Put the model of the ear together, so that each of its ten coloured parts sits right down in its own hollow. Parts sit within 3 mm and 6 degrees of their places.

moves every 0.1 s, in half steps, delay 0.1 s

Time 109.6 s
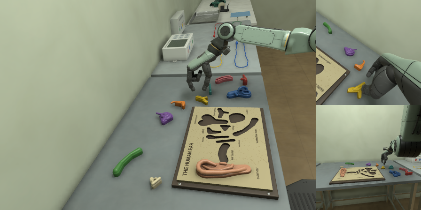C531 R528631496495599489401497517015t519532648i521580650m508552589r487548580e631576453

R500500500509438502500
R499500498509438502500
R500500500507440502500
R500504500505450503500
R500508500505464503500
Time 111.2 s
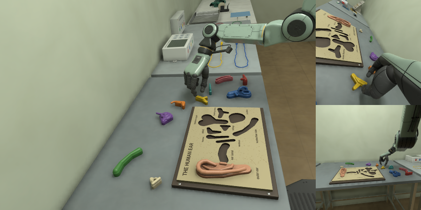C531 R528636496497600497423496436015t519532648i521580650m508552589r487548580e616567467

R501518502501498502500
R501520502501498502500
R502520499500498500500t500501500i500498500
R500514500t500504500i500495500
R500506500
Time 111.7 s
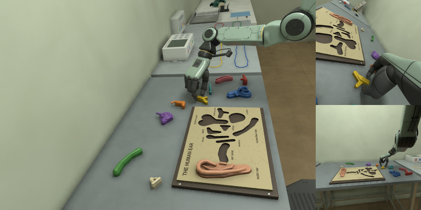C531 R528641496497600497425496435015t519532648i521580650m508552589r487548580e615567469

Rt500504500i500495500
Rt500503500i500495500
Rt500503500i501495500
Rt500503500i501495500
Rt500503500i501495500
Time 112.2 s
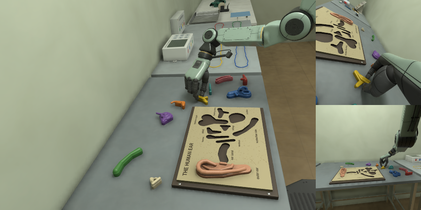C531 R528641496497600497425496434005t520538648i521572650m508552589r487548580e614566469

Rt500501500i500498499
Rt501506498i501493497m500500498r500501498
R500502500t501511497i502489496m500500496r500500496
Rt501512496i502489496
Ri502489497m500500496r500500496
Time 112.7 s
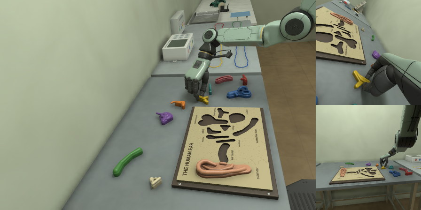C531 R528641496497600497425496434002t520539648i522569650m508553587r487549578e614566469

Rm500500496r500500497
Rt501511497i501488496m500500496r500500497
Rm500500496r500501497
hold
R499494498i502489496m500500496r500501497
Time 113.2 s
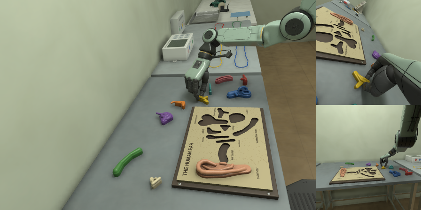C531 R528641496497600497425496434002t519539648i522569650m508553581r487549573e614566469

R501486496500502500500
R506470486500508500500t502512497m500501497r500501497
R513456473500518500500
R520458459499528498500
R525466449498534499500r500501499
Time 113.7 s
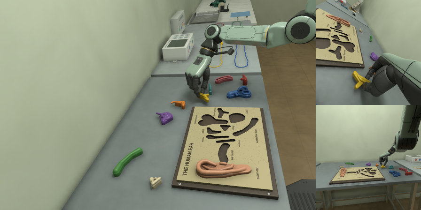C531 R530635493497600498420496440003t520539648i522568650m508554576r487550568e619570464

R527474440498542499500
R532484431498550499500
R535492424498554499500
R535496426498552501500
R533502433498546501500
